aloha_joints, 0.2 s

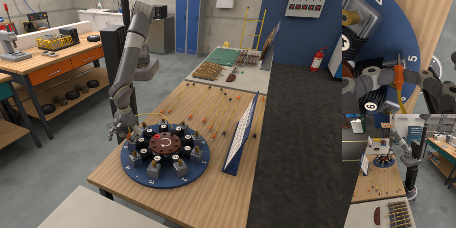R joints 60 45 -26 104 17 47 72, 150 -525 943, 0 4 -100, -99 14 0, 8, tips 0 -17 157, 30 97 175, 0 14 160, -30 97 176. Torso joints 871. Base. Camera 525 -1292 1644, -16 82 -56, 98 18 0
[1.044, 0.784, -0.461, 1.810, 0.305, 0.822, 1.261, 0.05, 0.000, -0.017, 0.157, 0.030, 0.097, 0.175, 0.000, 0.014, 0.160, -0.030, 0.097, 0.176, 0.871, 0.000, 0.000, 0.000]

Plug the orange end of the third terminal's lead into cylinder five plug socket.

[1.047, 0.797, -0.482, 1.713, 0.188, 1.054, 1.239, 0.00, 0.000, 0.006, 0.142, 0.030, 0.095, 0.176, 0.000, -0.023, 0.129, -0.030, 0.096, 0.176, 0.871, 0.000, 0.000, 0.000]
